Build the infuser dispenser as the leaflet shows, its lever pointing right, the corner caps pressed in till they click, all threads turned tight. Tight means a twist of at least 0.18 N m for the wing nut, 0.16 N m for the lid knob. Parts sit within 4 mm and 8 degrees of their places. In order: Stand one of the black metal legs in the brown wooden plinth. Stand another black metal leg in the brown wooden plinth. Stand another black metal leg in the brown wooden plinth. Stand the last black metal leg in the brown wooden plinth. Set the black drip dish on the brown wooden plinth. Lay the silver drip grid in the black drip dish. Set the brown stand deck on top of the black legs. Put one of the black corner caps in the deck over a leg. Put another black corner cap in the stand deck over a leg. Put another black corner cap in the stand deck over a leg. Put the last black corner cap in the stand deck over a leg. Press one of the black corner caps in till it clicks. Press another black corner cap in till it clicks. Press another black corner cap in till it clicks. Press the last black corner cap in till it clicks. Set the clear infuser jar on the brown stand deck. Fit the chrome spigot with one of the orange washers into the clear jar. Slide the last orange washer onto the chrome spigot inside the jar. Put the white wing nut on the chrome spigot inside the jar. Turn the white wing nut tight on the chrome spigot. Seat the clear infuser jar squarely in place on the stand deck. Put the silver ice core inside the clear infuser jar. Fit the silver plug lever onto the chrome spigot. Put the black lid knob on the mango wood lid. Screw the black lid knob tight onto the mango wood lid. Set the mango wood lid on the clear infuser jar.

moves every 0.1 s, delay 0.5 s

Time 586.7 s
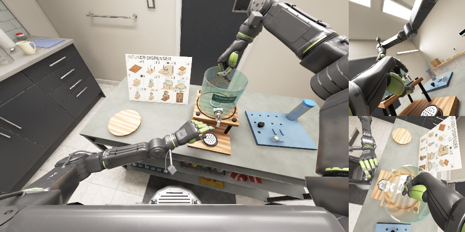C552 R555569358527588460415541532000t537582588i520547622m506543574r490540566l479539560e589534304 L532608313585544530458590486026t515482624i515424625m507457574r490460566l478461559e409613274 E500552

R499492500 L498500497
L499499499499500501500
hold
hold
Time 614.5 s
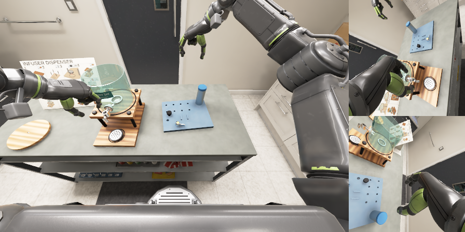C552 R518560389507598516409500540074t515502624i524591625m506592625r490540566l479539560e574534311 L421576322488598512429500430026t515482624i515425625m506456575r490460566l478461559e364551246 E500552

hold
hold
hold
hold
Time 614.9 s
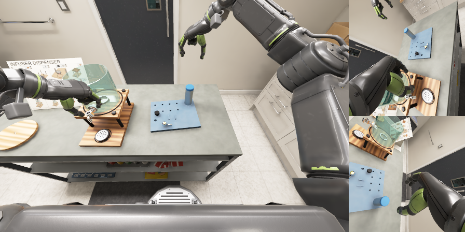C552 R518560389507598516408500540074t515502624i524591625m506592625r490540566l479539560e572534311 L421576322487598512429500430026t515482624i515425625m506456575r490460566l478461559e362551246 E500552

hold
hold
R502510500
R500523502
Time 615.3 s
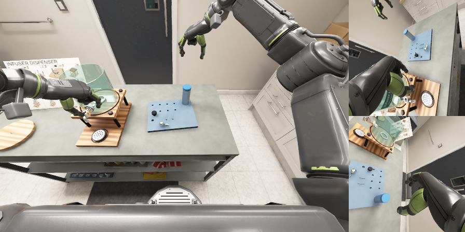C552 R518560389507598516408500540074t515502624i524591625m506592625r490540566l479539560e572534311 L421576322488599512429500430026t515482624i515425625m506456575r490460566l478461559e362551246 E500552

R499536505
R500543507
R501547508
R501548507e497522503
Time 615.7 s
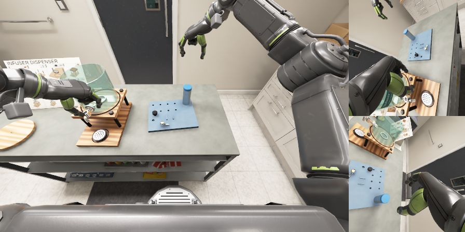C552 R518561389507598516409500540074t515502624i524591625m506592625r490540566l479539560e573535312 L421576322488599512429500430026t515482624i515425625m506456575r490460566l478461559e362551246 E500552

R501548507500501501500
R501545507
R501538505
R500528503
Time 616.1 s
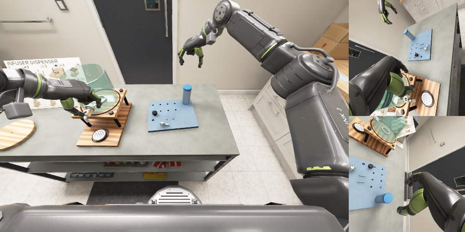C552 R518577392507598516408500540074t515502624i524591625m506592625r490540566l479539560e573545313 L421576322488599512429500430026t515482624i515425625m506456575r490460566l478461559e362551246 E500552

R501514501
hold
R502499499
R501499499
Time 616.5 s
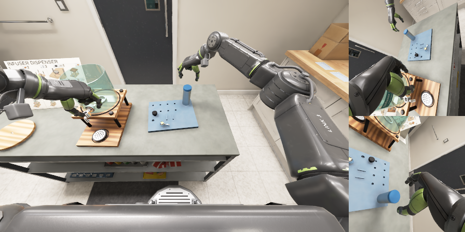C552 R518598395507599515409500541074t515502624i524591625m506592625r490540566l479539560e571555313 L421577322488599512429500430026t515482624i515425625m506456575r490460566l478461559e362551245 E500552

hold
R501500498
R500511498
R500522498
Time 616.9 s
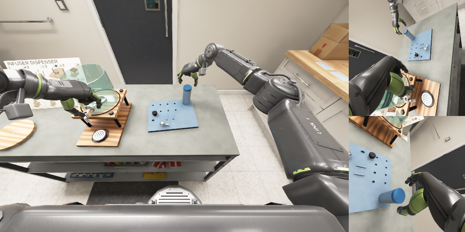C552 R518604396507599516409500541074t515502624i524591625m506592625r490540566l479539560e570557313 L421577322488599512429500430026t515482624i515425625m506456575r490460566l478461559e362551245 E500552

R500523498
R501517498
R501508499
hold
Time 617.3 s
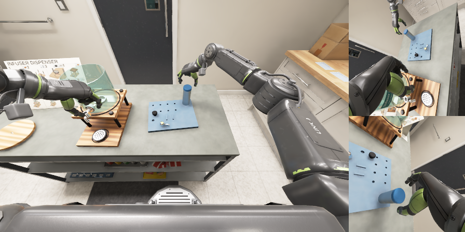C552 R518604396507599516409500541074t515502624i524591625m506592625r490540566l479539560e570558313 L421577322488599512429500430026t515482624i515425625m506456575r490460566l478461559e362551246 E500552

hold
hold
hold
hold
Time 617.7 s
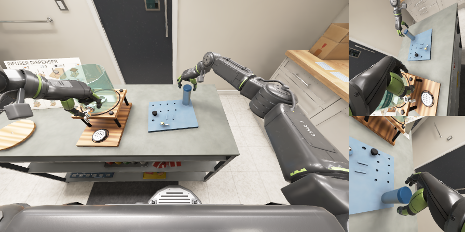C552 R517614396507599516409500541074t515502624i524591625m506592625r490540566l479539560e569562313 L421577322488599512429500430026t515482624i515425625m506456575r490460566l478461559e362551245 E500552

R500499499
hold
R500499499
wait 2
Rt500506500i500494500m500495500
hold
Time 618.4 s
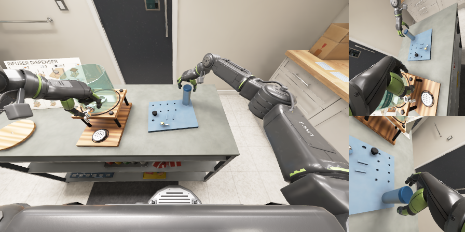C552 R517614396507599516409500541074t515502624i524591625m506592625r490540566l479539560e569562313 L421577322488599512429500430026t515482624i515425625m506456575r490460566l478461559e362551246 E500552

Rt500506500i500494500m500495500
Rt500505500i500495500m500495500
Rt500505500i500495500m500495500
Rt500505500i500495500m500495500
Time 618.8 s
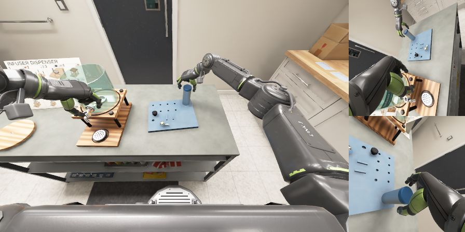C552 R517614396507599516409500541072t515503624i524590625m506591625r490540566l479539560e569562313 L421577322488599512429500430026t515482624i515425625m506456575r490460566l478461559e362551246 E500552

Rt500504500i500495500m500495500
Rt500499500i500495500m500495500
Ri500495500m500495500
Ri500495500m500495500
